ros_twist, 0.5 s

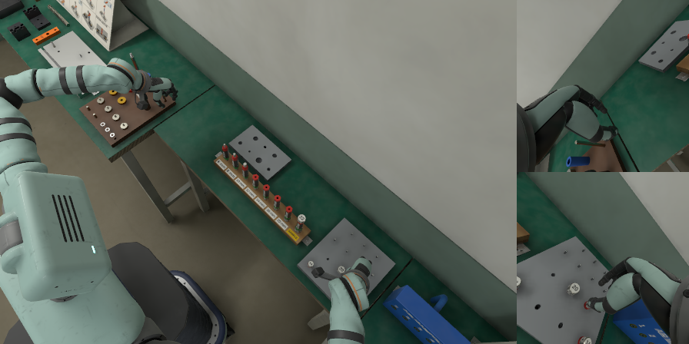R 552 -361 881, 1 1 -100, 100 0 1, 16, tips 13 20 105, 13 59 105, 6 37 62. L 520 377 953, 0 0 -100, -100 1 0, 17, tips 13 -19 104, 13 -60 106, 5 -37 62. Base. Camera 245 -327 1836, 31 33 -89, 72 -69 0

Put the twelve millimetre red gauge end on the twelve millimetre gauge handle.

right_twist: {linear: {x: 0.000, y: -0.034, z: -0.047}, angular: {x: 0.00, y: 0.00, z: 0.00}}
right_gripper: {position: 0.016}
right_thumb: {thumb_x: 0.000, thumb_y: 0.000, thumb_z: 0.000}
right_index: {index_x: 0.000, index_y: 0.000, index_z: 0.000}
right_middle: {middle_x: 0.000, middle_y: 0.000, middle_z: 0.000}
left_twist: {linear: {x: 0.000, y: -0.001, z: 0.000}, angular: {x: 0.00, y: 0.00, z: 0.00}}
left_gripper: {position: 0.017}
left_thumb: {thumb_x: 0.000, thumb_y: 0.000, thumb_z: 0.000}
left_index: {index_x: 0.000, index_y: 0.000, index_z: 0.000}
left_middle: {middle_x: 0.000, middle_y: 0.000, middle_z: 0.000}
cmd_vel: {linear: {x: 0.000, y: 0.000}, angular: {z: 0.000}}
